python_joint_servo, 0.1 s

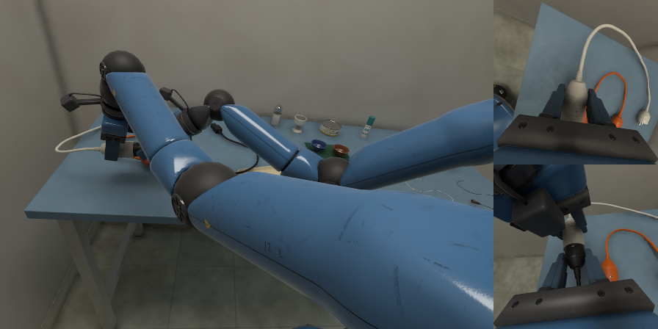R joints -15 34 76 32 -66 141, 721 62 111, 50 63 -59, 79 -61 2, 36. L joints -10 53 56 -7 -91 -117, 764 121 112, 31 7 -95, 78 -59 21, 41. Torso joints 584. Camera 203 353 520, 45 -66 -60, -75 -65 15
right.servo_j([-0.253, 0.599, 1.321, 0.558, -1.158, 2.454])
right.gripper.move(0.036)
left.servo_j([-0.179, 0.921, 0.975, -0.126, -1.591, -2.038])
left.gripper.move(0.041)
torso.move(0.584)

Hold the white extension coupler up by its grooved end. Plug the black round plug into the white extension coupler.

right.servo_j([-0.270, 0.619, 1.277, 0.556, -1.107, 2.452])
right.gripper.move(0.000)
left.servo_j([-0.185, 0.919, 0.986, -0.090, -1.627, -2.040])
left.gripper.move(0.032)
